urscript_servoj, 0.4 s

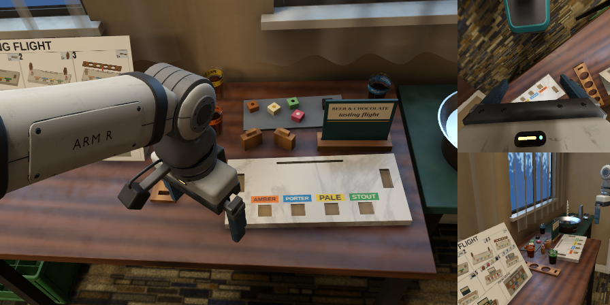R joints -5 0 122 0 58 5, 428 30 265, 0 0 -100, 0 100 0, 110. Torso joints 464. Base. Camera 234 -238 789, 44 46 -77, 62 -78 -10
servoj([-0.0818, -0.0033, 2.1369, 0.0000, 1.0080, 0.0817])
rq_move(0)
set_torso([0.464])
set_base([0.000, 0.000, 0.0000])

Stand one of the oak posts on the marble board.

servoj([-0.0818, 0.0018, 2.1337, -0.0001, 1.0076, 0.0817])
set_base([0.009, 0.000, 0.0013])
